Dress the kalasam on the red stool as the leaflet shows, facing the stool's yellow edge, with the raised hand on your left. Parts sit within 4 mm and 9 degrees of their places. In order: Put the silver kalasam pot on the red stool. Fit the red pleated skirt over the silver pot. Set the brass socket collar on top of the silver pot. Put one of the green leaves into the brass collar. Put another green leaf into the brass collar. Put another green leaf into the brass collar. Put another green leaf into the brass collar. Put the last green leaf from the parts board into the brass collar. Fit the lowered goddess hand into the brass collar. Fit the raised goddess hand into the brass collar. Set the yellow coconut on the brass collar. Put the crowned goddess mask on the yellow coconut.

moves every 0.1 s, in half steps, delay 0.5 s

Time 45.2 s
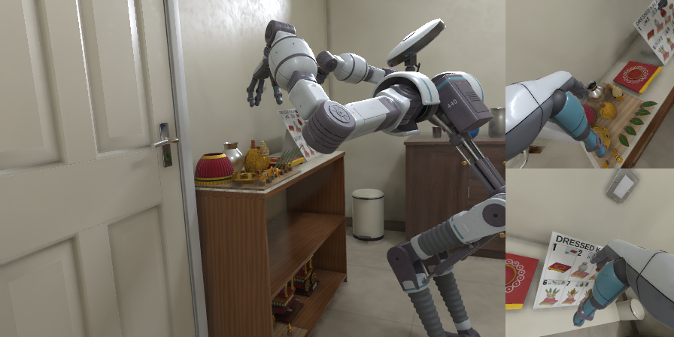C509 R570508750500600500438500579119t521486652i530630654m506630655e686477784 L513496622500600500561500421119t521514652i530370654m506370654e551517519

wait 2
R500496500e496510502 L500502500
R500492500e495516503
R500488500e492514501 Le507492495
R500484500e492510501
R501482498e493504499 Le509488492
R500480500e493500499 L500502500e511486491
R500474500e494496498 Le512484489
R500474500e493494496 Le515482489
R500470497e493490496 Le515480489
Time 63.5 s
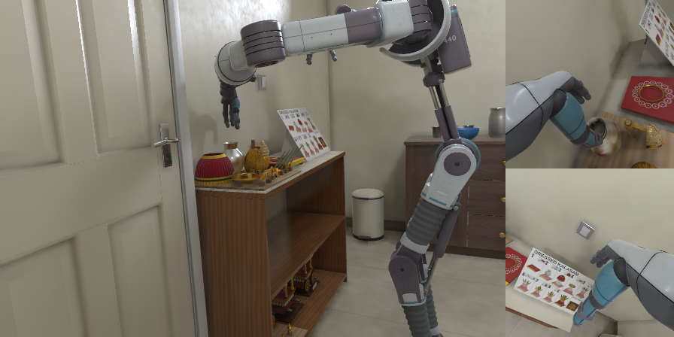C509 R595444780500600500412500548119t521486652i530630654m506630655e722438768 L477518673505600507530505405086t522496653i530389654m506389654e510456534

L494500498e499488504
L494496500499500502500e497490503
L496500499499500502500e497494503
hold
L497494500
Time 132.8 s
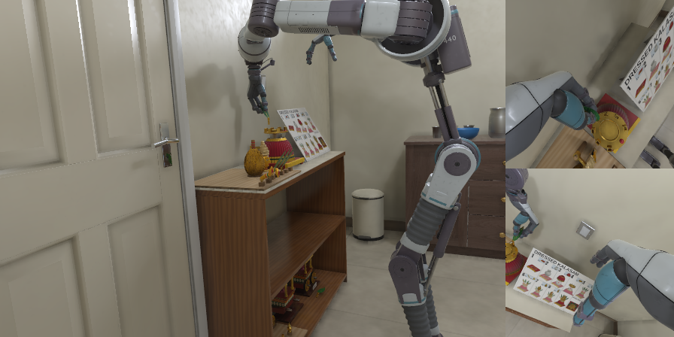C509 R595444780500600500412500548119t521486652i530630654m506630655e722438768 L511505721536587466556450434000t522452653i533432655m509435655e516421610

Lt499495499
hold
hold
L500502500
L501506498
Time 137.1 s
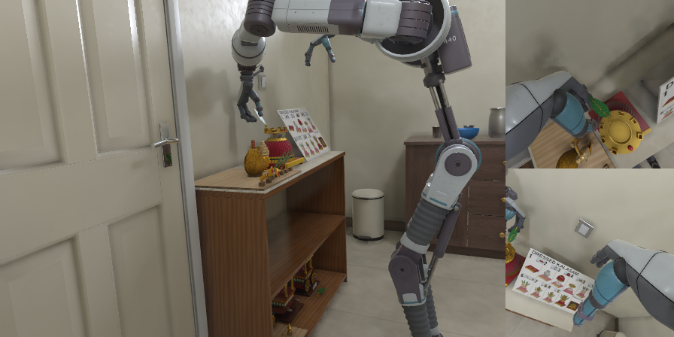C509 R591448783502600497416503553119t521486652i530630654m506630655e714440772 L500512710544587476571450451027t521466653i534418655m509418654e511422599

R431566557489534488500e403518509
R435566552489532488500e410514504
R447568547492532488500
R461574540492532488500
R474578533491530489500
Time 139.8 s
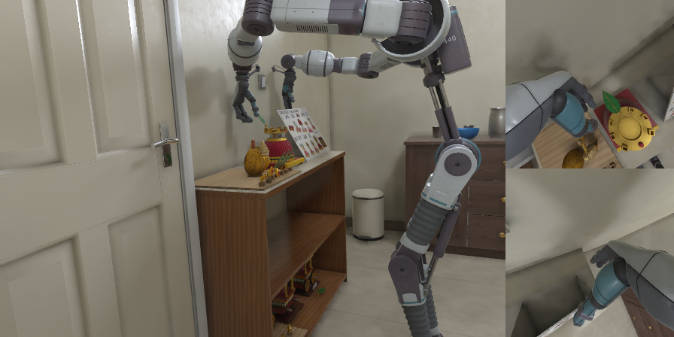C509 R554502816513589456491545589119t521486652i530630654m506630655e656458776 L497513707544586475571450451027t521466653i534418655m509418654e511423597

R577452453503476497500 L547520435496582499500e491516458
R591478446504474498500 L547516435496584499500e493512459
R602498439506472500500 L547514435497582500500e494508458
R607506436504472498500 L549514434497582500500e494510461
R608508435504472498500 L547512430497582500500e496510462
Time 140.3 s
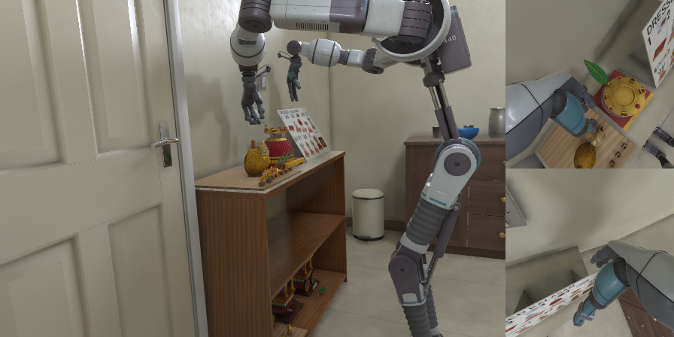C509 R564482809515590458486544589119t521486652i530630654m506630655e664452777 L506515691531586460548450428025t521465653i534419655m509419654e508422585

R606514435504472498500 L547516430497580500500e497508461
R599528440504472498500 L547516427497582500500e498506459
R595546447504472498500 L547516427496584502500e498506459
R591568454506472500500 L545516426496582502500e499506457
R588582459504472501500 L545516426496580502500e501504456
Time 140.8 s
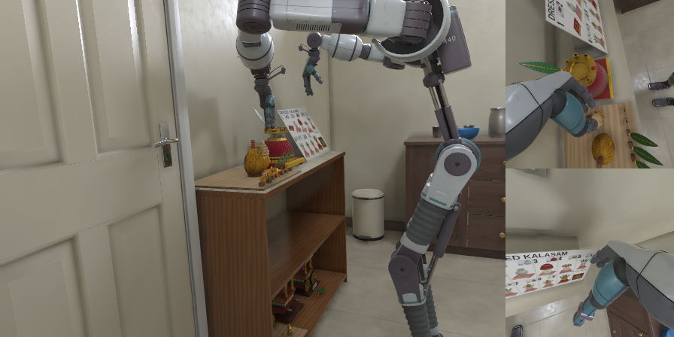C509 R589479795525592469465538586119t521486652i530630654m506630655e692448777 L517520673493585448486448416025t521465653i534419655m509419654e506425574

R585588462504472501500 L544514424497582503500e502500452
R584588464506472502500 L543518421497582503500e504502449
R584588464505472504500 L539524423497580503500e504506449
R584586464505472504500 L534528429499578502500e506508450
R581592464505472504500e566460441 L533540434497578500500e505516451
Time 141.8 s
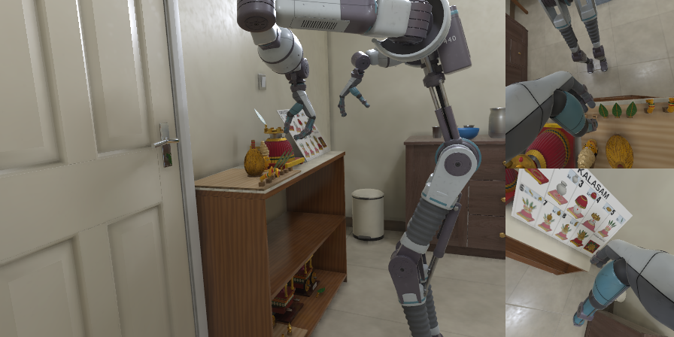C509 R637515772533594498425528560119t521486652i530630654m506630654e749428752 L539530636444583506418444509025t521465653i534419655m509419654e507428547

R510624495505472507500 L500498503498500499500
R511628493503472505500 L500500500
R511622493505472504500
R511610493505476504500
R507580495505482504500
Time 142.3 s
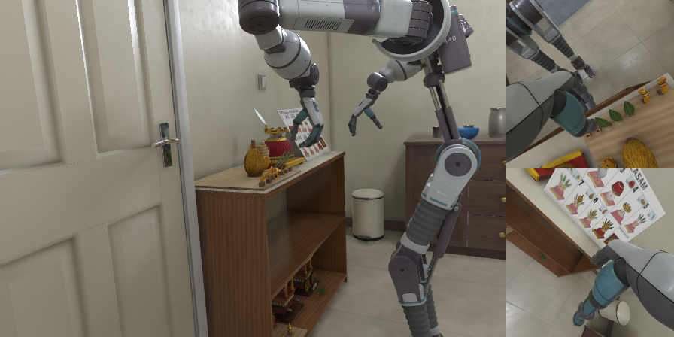C509 R649547767527596512410521538119t521486652i530630654m506630654e754426747 L543536629449582526427443538025t521465653i534419655m509419654e508430539

R504550498502488504500
R503524500
hold
hold
hold
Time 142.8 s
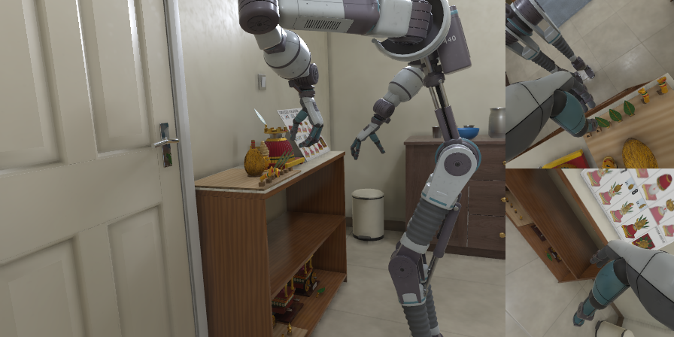C509 R651575766521596520403517518119t521486652i530630654m506630654e745435755 L543536629449582526427443538025t521465653i534419655m509419654e508430539

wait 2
L497508503
L490516505
L481528510
L476538513
L471548515
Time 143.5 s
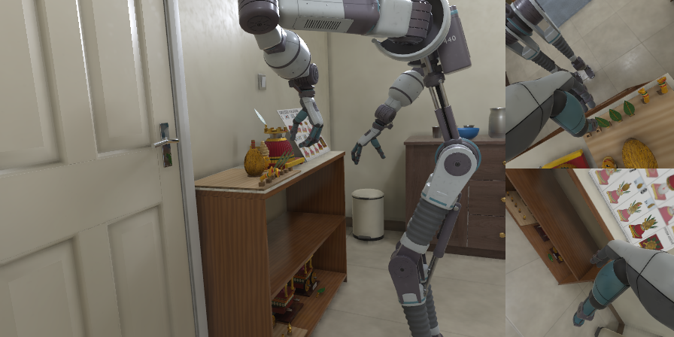C509 R651580766518596521402515515119t521486652i530630654m506630654e743438757 L543536629449582525427443538025t521465653i534419655m509419654e508430539

L470550517
L473546516
L477536512
L486524507503500500500
L492514503
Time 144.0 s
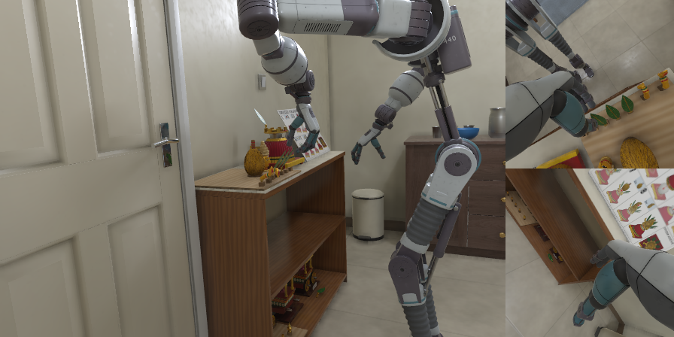C509 R651580766518596521402515515119t521486652i530630654m506630654e743438757 L538545631449582525427443538025t521465653i534419655m509419654e507435542

hold
hold
Lt500499500i500502500m500502500
Lt500496500i500505500m500505500
Li500506500m500505500
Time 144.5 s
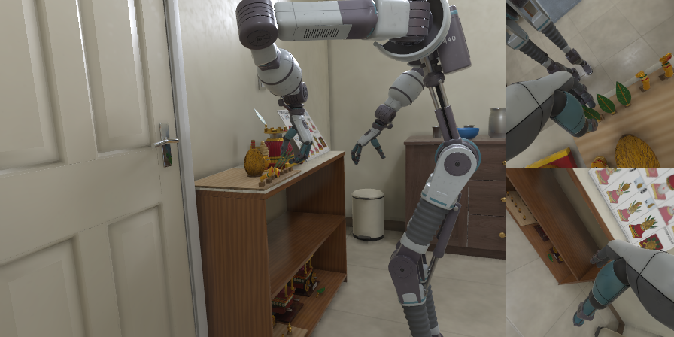C509 R651580766518596521402515515119t521486652i530630654m506630654e743438757 L533553634450582526427443537025t521465653i534419655m509419654e507440544

Lt500496500i500506500m500505500
Lt500496500i500506500m500505500
Lt500496500i500506500m500505500
Lt500496500i500506500m500505500
Lt500496500i500506500m500505500
Lt500496500i500505500m500505500
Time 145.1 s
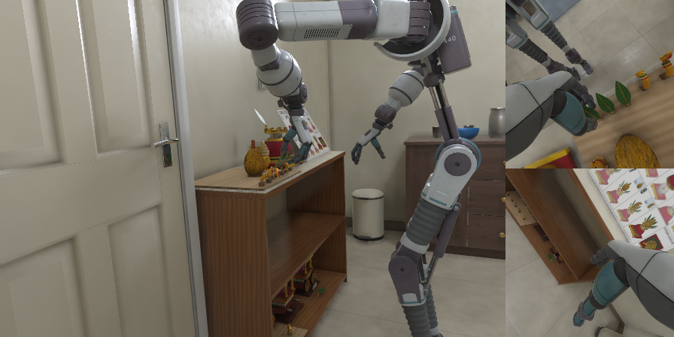C509 R651580766518596521402515515119t521486652i530630654m506630654e743438757 L533553634450582526427443537018t521462653i534423655m509423654e507440544

Lt500496500m500505500
Lt500496500
L500496500t500499499i500503499m500501499e501490508
L500492500t500496498i499504498m499502498e500488503
L499482502t500495498i499505498
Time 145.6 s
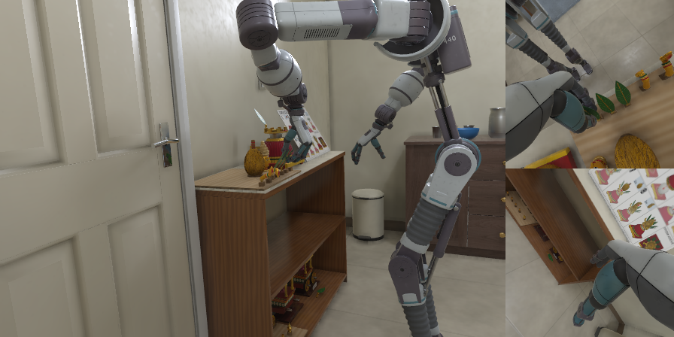C509 R651580766518596521402515515119t521486652i530630654m506630654e743438757 L533553634450582526427443537003t522456653i534433655m509431655e507440544

L500472500i499503499
L500452500
L500440500
L500426500
L500422500e507452485
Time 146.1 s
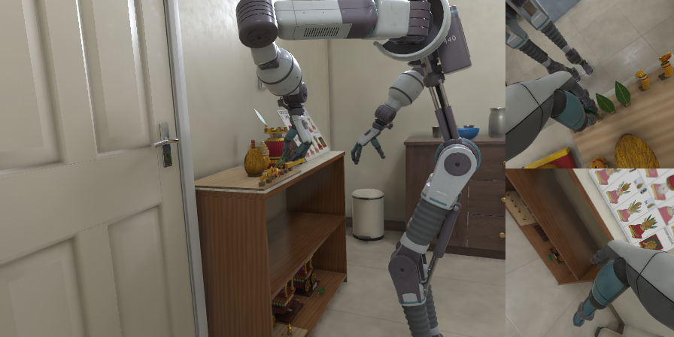C509 R651580766518596521402515515119t521486652i530630654m506630654e743438757 L533552634450582526427443537000t522454653i534436654m509434654e507439544

L500438500
L500462500
L500484500
hold
hold
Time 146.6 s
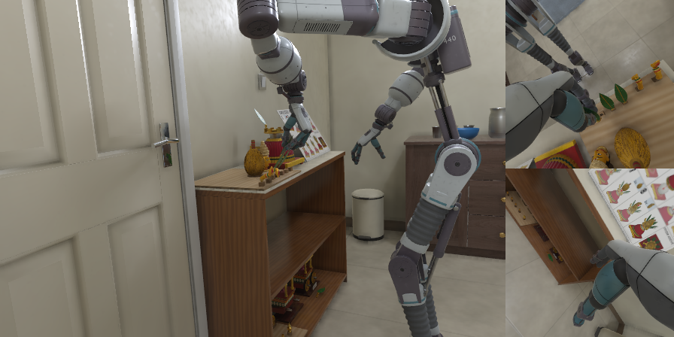C509 R651580766518596521402515515119t521486652i530630654m506630654e743438757 L533539634450582526427443537000t521454653i534436655m509434654e508432540

hold
L500494513500490500500
L498484527500476500500
L494472550498454499500
L493462570500436497500e491480569
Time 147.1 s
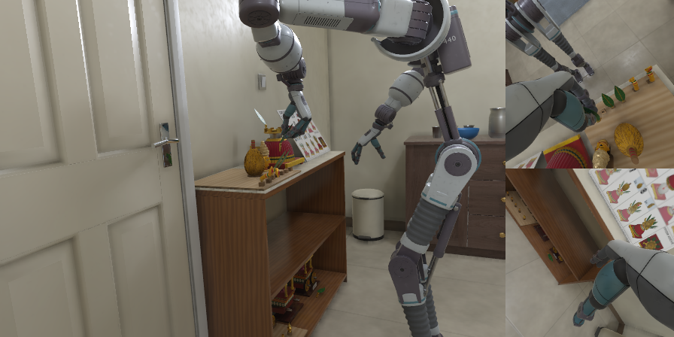C509 R651580766518596521402515515119t521486652i530630654m506630654e743438757 L533530634450582526427443537000t521454653i534436655m509434654e509426538

L491456584503424497500e495476580
L487452589503420497500e498476577
L487452586501420498500e499478575
L487452583503420500500e503476571
L485452585504420498500e505476565
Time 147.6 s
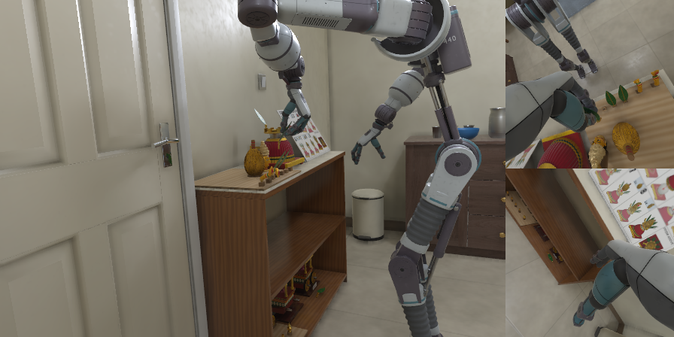C509 R651579766518596521402515515119t521486652i530630654m506630654e743438757 L532526639446582516421443523000t521454653i534436655m509434654e508425544

L484452584504420498500e509474560
L482460582503422500500e511476562
L481464584504422501500e512476560
L481478587504420501500e512484563
L479486590504420501500e514490567
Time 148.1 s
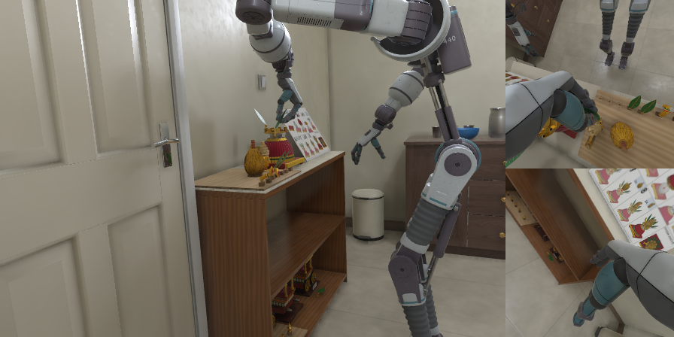C509 R651580766519596521402516515119t521486652i530630654m506630654e743438757 L529514661450583476425444464000t521454653i534436655m509434654e507419566

L477492591504420501500e517488570
L477498588503422503500e518494571
L477500591503430503500e521496573
L479498595503440503500e526500577
L482504598502460501500e529512586
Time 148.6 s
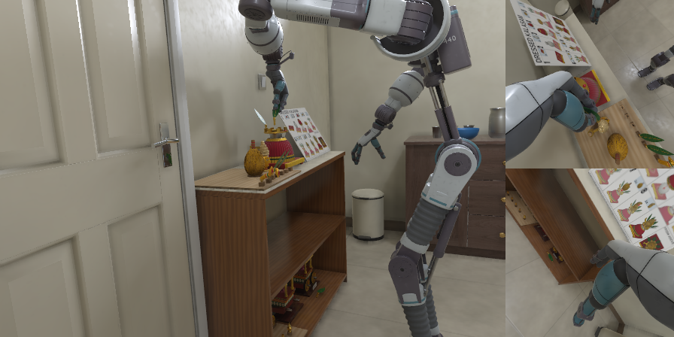C509 R651580766519596521402516515119t521486652i530630654m506630654e743438757 L525504682479584450470446422000t521454653i534436655m509434654e510413583

L482508598502478501500e531522587
L485518582
L489524559
R498498499 L491522535
L494516516
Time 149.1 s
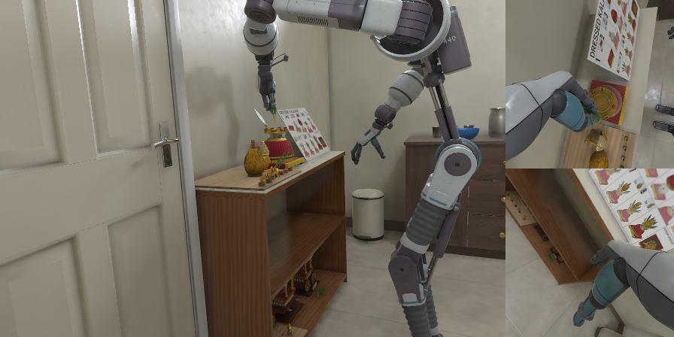C509 R651579766518596521402515515119t521486652i530630654m506630654e743438757 L521502707514585449527447420000t521454653i534436655m509434654e515412604

L498508506
hold
L500500500
hold
hold
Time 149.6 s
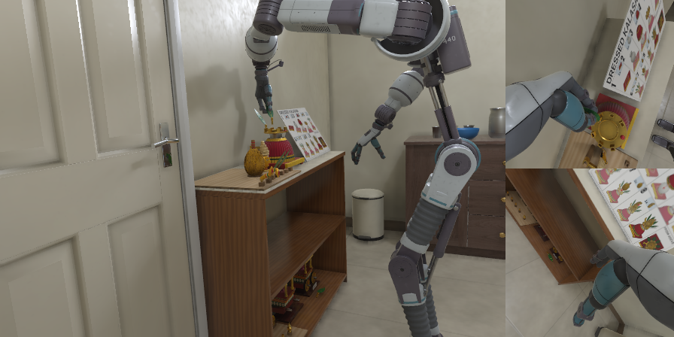C509 R651580766518596521402515515119t521486652i530630654m506630654e743438757 L517506727519585450535447423000t521454653i534436655m509434654e522419622

L498504499
L498508499
L498510499
L500510500
L500510500
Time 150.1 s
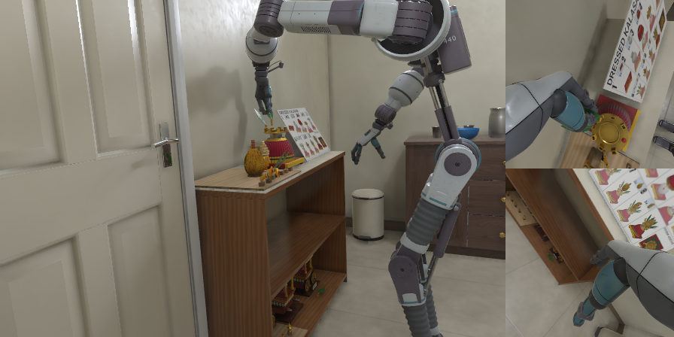C509 R651580766518596521402515515119t521486652i530630654m506630654e743438757 L517507728518585451535448422000t521454653i534436655m509434654e522420623

L500510500
L500508500
L500510500
L500512500
L500512500e502500504
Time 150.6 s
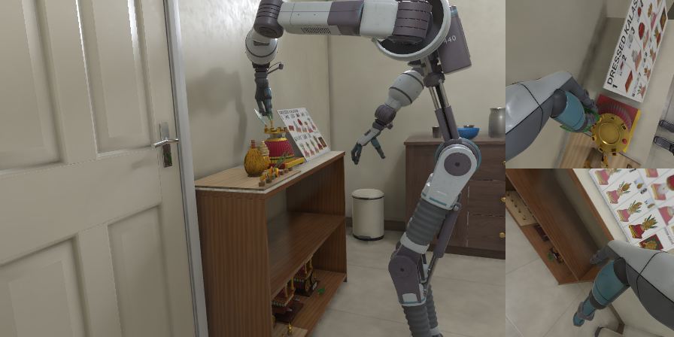C509 R651579766518596521402515515119t521486652i530630654m506630654e743438757 L517509728518585451535448422000t521454653i534436655m509434654e522421623

L500510500
L500508500500498500500
hold
hold
hold
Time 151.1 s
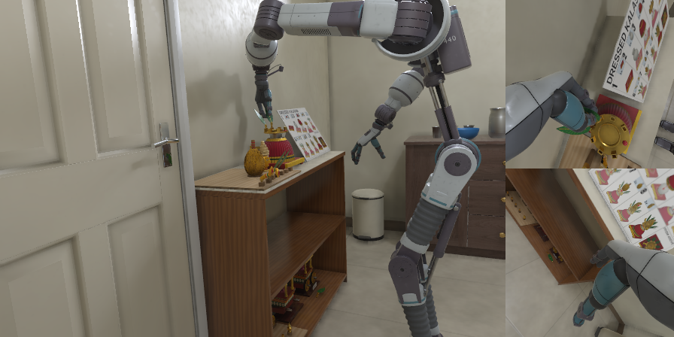C509 R651579766518596521402515515119t521486652i530630654m506630654e743438757 L517512727518585451535448422000t521454653i534436655m509434654e522423623

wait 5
Lt500497499i499502499m500501500
Lt500499500i500501500m500501500
Lt500501500i500499500m500499500
Li500499500
Lt500501500i500498500m500498500
Lt500501500i500498500m500498500
Lt500505500i500495500m500495500
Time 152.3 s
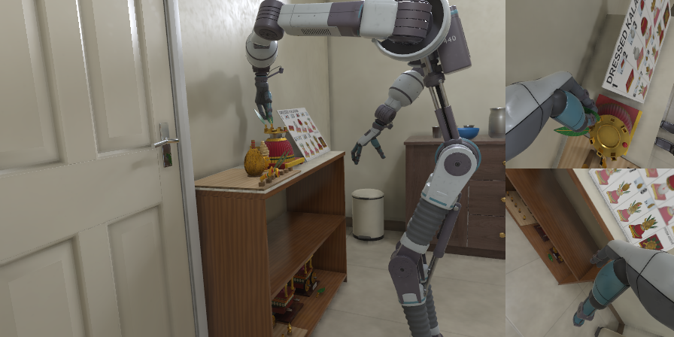C509 R651580766518596521402515515119t521486652i530630654m506630654e743438757 L517513727518585451535448423000t521454653i533436655m509434654e522423624

Lt500506500i500491500m500493500
Lt500504500i500491500m500494500
Lm500496500
Lt501499500
hold
L499498502t500502500i500497500m500496500
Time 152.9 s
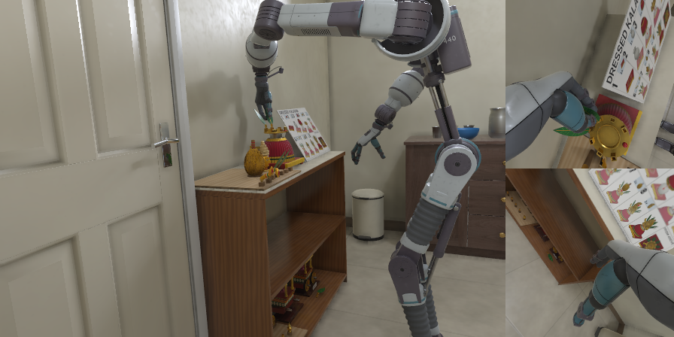C509 R651579766518596521402515515119t521486652i530630654m506630654e743438757 L517514727518585451535448423004t521457653i534433655m509431654e522423624

L496492507t500506500i500494500m500493500
L494478519i500494500
L488458532
L486442541
L485430542
L492430522498502499500t500499500i500501500e514494520
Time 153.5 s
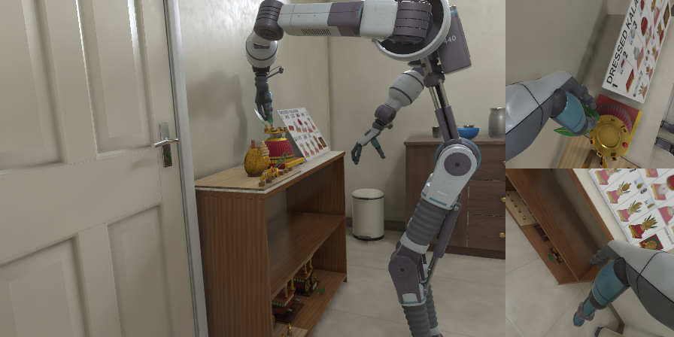C509 R651579766518596521402515515119t521486652i530630654m506630654e743438757 L517513728518585451535448423016t521460653i534424655m509424654e522423624

L500438484500504500500t500496500i500502500m500501500e490484481
L510456442500514500500t500500501i500501500m500499500e468472439
L517472404500530500500t500497500i500502500m500502500e453468410
L523494383498548499500t500502500i500499500m500501500e449480393
L529512377498564499500i500499500e452494390
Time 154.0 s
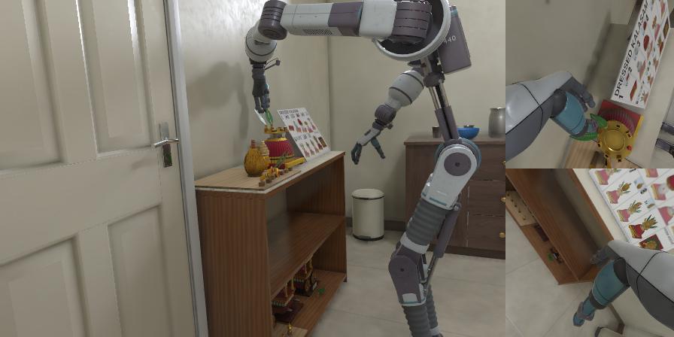C509 R651580766518596521402515515119t521486652i530630654m506630654e743438757 L514499737519585451535447423027t521466653i534418655m509418654e527421631

L532526380498572499500t500502500i500499500e458506396
L530540381497574497500e462518402
L529548383495572496500e467524406
L529550383496572499500e473526409
L528552381496574499500e479526408
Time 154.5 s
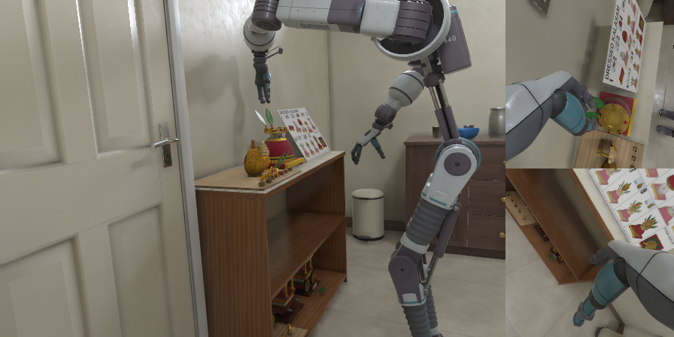C509 R651580766518596521402515515119t521486652i530630654m506630654e743438757 L517491719507585448518447417023t521463653i534420655m509419654e518415614

L529554377496574499500e481528405
L530556376496574499500e485530403
L529554377496574499500e491526403
L526550380496572499500e496524400
L524554379496570499500e501528401
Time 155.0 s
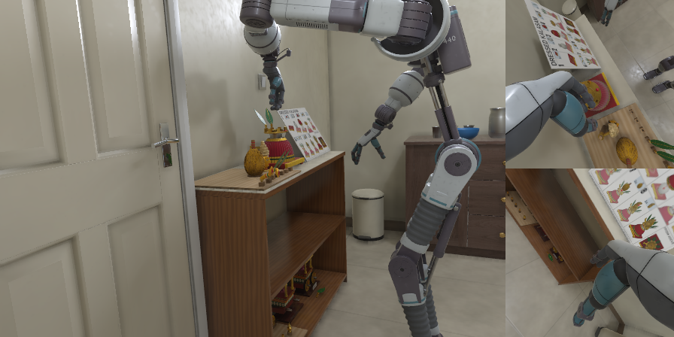C509 R651580766518596521402515515119t521486652i530630654m506630654e743438757 L523501688473584453463446425026t521465653i534419655m509419654e509419587

L524554379496572502500e506526397
L522554379496572502500e511524394
L522556382496570502500e517526391
L521564386496570499500e523532393
L517558404497562500500e525526409
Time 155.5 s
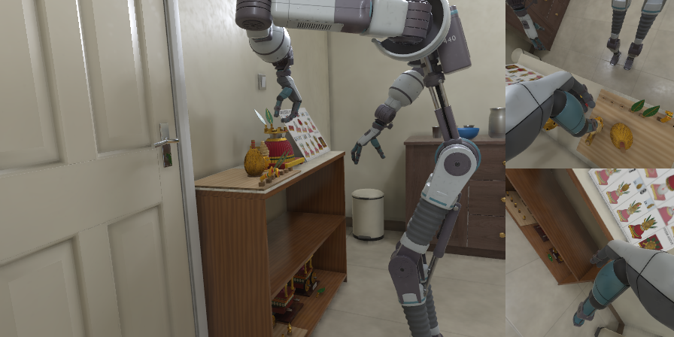C509 R651579766518596521402515515119t521486652i530630654m506630654e743438757 L530514657448583480424444466026t521465653i534419655m509419654e506425560

L513546432497544500500
L508528462497524500500
L503510487497510500500
hold
hold
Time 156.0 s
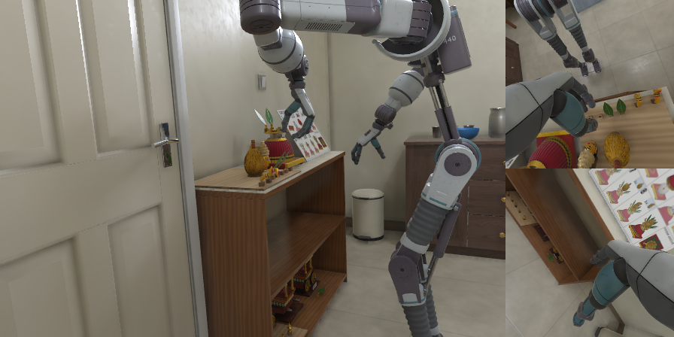C509 R651579766518596521402515515119t521486652i530630654m506630654e743438757 L536531625446582518422443526026t521465653i534419655m509419654e512434526

L500502500
hold
hold
hold
L501500498
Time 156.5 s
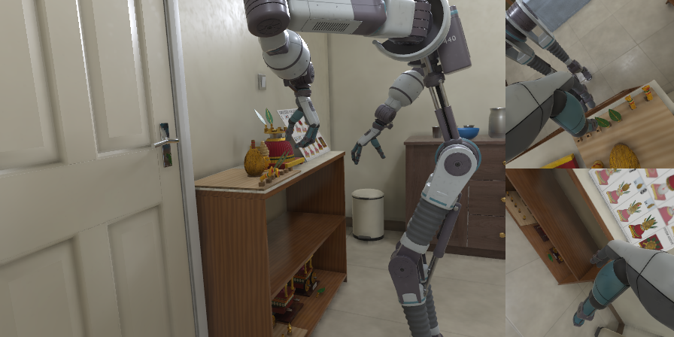C509 R651580766518596521402515515119t521486652i530630654m506630654e743438757 L538535619450582526427443539026t521465653i534419655m509419654e513436522

hold
hold
hold
L495508503
L491518508
L484530513
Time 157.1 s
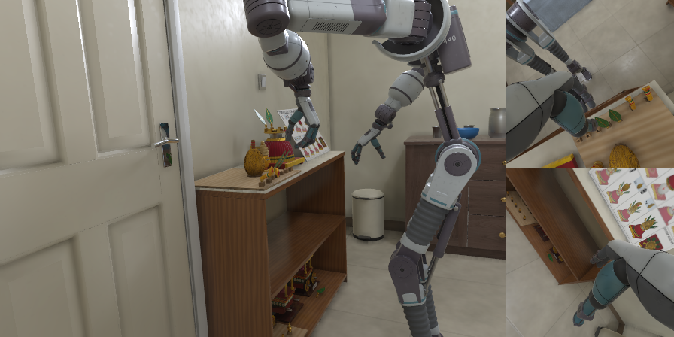C509 R651580766518596521402515515119t521486652i530630654m506630654e743438757 L538536618450582526427443538026t521465653i534419655m509419654e513436522

L476540516501500498500
L470548517
L470552517
L471546515e493516523
L477538512
L484524510
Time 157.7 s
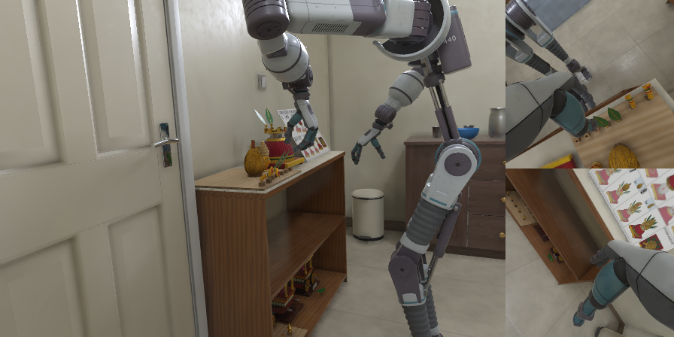C509 R651579766518596521402515515119t521486652i530630654m506630654e743438757 L536539620450582526427443538026t521465653i534419655m509419654e512438524

L493516505
hold
hold
Lt500498500i500502500m500501500
Lt500495500i500505500m500504500
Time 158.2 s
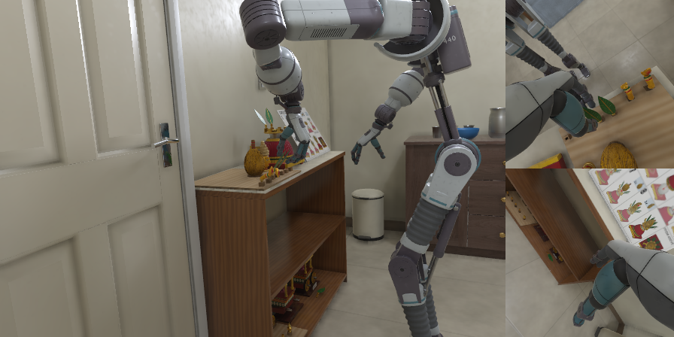C509 R651579766518596521402515515119t521486652i530630654m506630654e743438757 L528552624450583526427444538026t521465653i534419655m509419654e510444529

Li500505500
Lt500496500i500505500m500504500
Lt500496500i500505500m500504500
Lt500496500i500505500m500504500
Lt500496500i500506500m500504500
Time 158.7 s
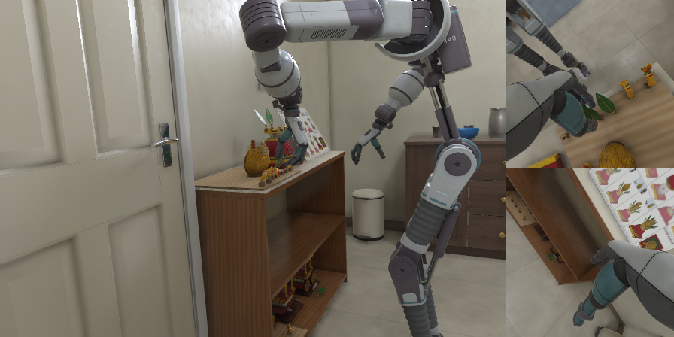C509 R651579766518596521402515515119t521486652i530630654m506630654e743438757 L528553624450583526427444538024t521464653i534420655m509419654e510444529

Lt500496500i500506500m500504500
Lt500496500i500506500m500504500
Lt500496500i500505500m500504500
Lt500496500m500504500
Lt499500500m500504500
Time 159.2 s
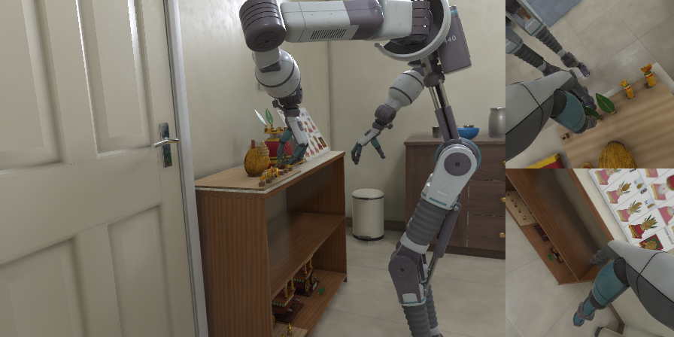C509 R651579766518596521402515515119t521486652i530630654m506630654e743438757 L528553624450583526427444538010t522458653i534428655m509426654e510444529

Lt500499499i500503499m501500500
Lt500495498i499504498m500500499
Lt501492498m500500499
L500496500i499503499m500501499
L500490500t501494498
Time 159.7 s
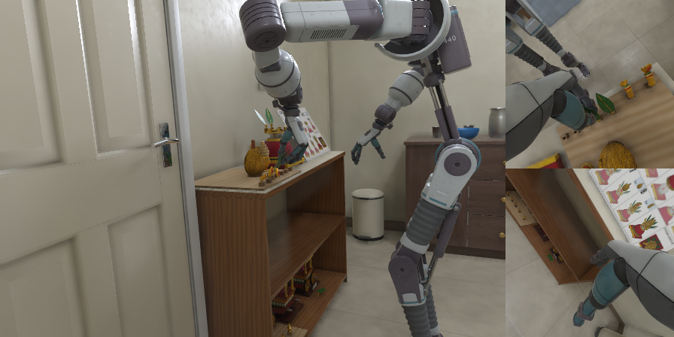C509 R651579766518596521402515515119t521486652i530630654m506630654e743438757 L528553624450583526427444538000t522453654i534434655m509433654e510444529

L500480500i499505499
L500470500
L501454498
L501440498
L500426500e506458487
